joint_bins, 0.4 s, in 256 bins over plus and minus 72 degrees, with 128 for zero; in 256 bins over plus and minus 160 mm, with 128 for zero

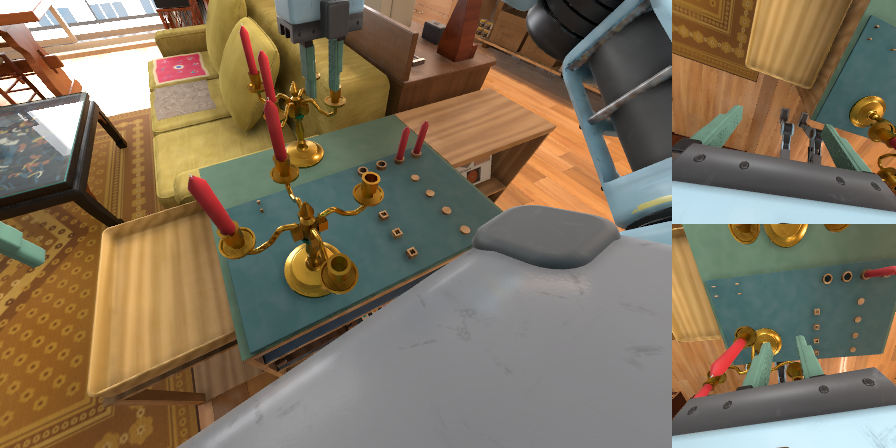R joints 143 39 -93 82 105 -101 44, 571 -246 335, 2 1 -100, 2 -100 -1, 34. L joints 131 47 -76 108 -77 107 -116, 473 225 305, 0 0 -100, 0 -100 0, 110. Torso joints 339. Base. Head -32 54. Camera 198 -39 529, 50 -31 -81, -53 -85 0

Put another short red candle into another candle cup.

123 145 124 130 119 137 112 78 128 128 128 128 128 128 128 255 127 128 128 128 128 128
